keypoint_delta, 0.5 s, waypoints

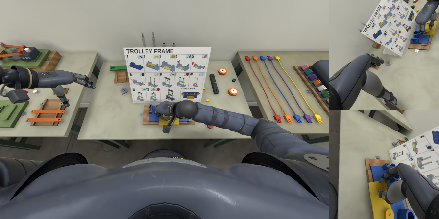R -10 569 241, 0 100 -1, -79 0 61, 18, tips 15 31 124, 24 62 125, 6 64 124, -10 41 57, -22 41 52. L -350 389 266, 0 100 0, -64 0 -77, 96, tips 15 12 123, 21 -106 124, 4 -106 125, -13 -107 122, -28 -104 102. Base. Head 0 63. Camera 613, 0 89 45, 100 0 0

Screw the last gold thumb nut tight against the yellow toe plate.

R500500501504500490499500514t500496500i500505500m500505501r500500500l501499501 L500500500 B500500500 E499499
